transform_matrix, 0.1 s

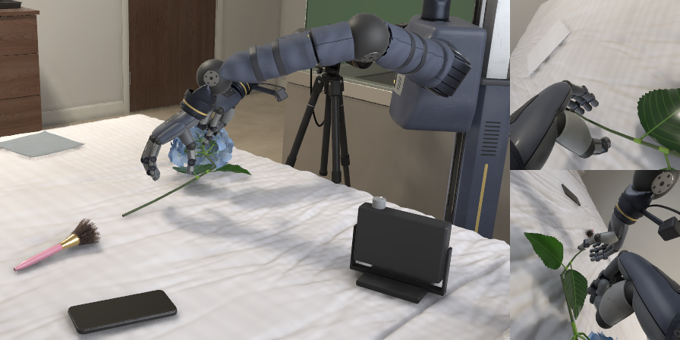R 609 312 98, 40 17 -90, 32 90 31, 0, tips 21 44 80, 17 47 124, 6 43 74, -10 40 66, -23 39 60. L 665 449 68, -11 -2 -99, -99 -11 11, 55, tips 15 -12 124, 21 -82 125, 4 -82 125, -12 -82 122, -27 -84 109. Camera 475 1864 547, 1 -95 -31, -100 -3 5
right matrix: -0.860 0.316 0.401 0.609 0.410 0.895 0.173 0.312 -0.304 0.313 -0.899 0.098; gripper: 0.000; thumb: 0.021 0.044 0.080; index: 0.017 0.047 0.124; middle: 0.006 0.043 0.074; ring: -0.010 0.040 0.066; little: -0.023 0.039 0.060
left matrix: 0.109 -0.988 -0.109 0.665 -0.994 -0.108 -0.016 0.449 0.004 0.110 -0.994 0.068; gripper: 0.055; thumb: 0.015 -0.012 0.124; index: 0.021 -0.082 0.125; middle: 0.004 -0.082 0.125; ring: -0.012 -0.082 0.122; little: -0.027 -0.084 0.109

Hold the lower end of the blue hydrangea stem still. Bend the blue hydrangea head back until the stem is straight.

right matrix: -0.860 0.317 0.401 0.610 0.410 0.895 0.173 0.311 -0.304 0.313 -0.900 0.082; thumb: 0.022 0.044 0.080; index: 0.017 0.048 0.125; middle: 0.006 0.044 0.074; little: -0.022 0.039 0.059
left matrix: 0.109 -0.988 -0.109 0.666 -0.994 -0.108 -0.016 0.448 0.004 0.111 -0.994 0.051; thumb: 0.015 -0.011 0.124; index: 0.021 -0.082 0.126
